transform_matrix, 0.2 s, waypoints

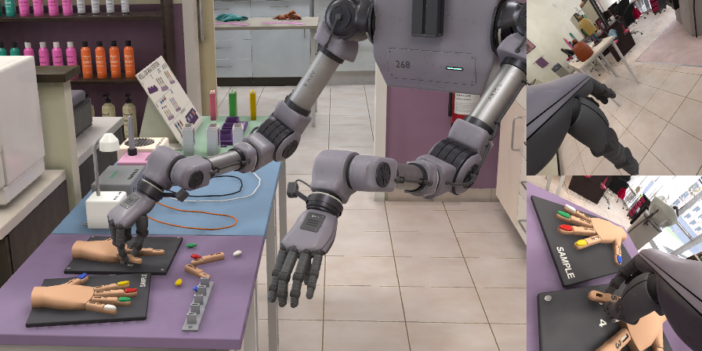R 547 -511 37, 6 -9 -99, 97 -25 8, 3, tips 14 33 124, 21 57 125, 5 45 63, -12 43 56, -28 40 51. L 675 17 139, 14 -4 -99, -99 -11 -14, 96, tips 15 12 123, 26 -105 124, 5 -106 125, -16 -106 122, -40 -102 103. Base. Camera 1730 704 739, -78 -55 -30, -57 82 -2
right matrix: 0.251 0.966 0.063 0.547 0.965 -0.246 -0.088 -0.511 -0.070 0.083 -0.994 0.037; gripper: 0.003; thumb: 0.014 0.033 0.124; index: 0.021 0.057 0.125; middle: 0.005 0.045 0.063; ring: -0.012 0.043 0.056; little: -0.028 0.040 0.051
left matrix: 0.099 -0.985 0.140 0.675 -0.994 -0.106 -0.037 0.017 0.052 -0.135 -0.989 0.139; gripper: 0.096; thumb: 0.015 0.012 0.123; index: 0.026 -0.105 0.124; middle: 0.005 -0.106 0.125; ring: -0.016 -0.106 0.122; little: -0.040 -0.102 0.103
base: 0.000 0.000 0.000

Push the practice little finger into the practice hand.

right matrix: 0.251 0.966 0.063 0.547 0.965 -0.246 -0.088 -0.511 -0.069 0.083 -0.994 0.037; gripper: 0.002; thumb: 0.014 0.032 0.124; index: 0.021 0.058 0.126; little: -0.027 0.040 0.051
left matrix: 0.099 -0.985 0.140 0.675 -0.994 -0.106 -0.037 0.017 0.051 -0.135 -0.989 0.138
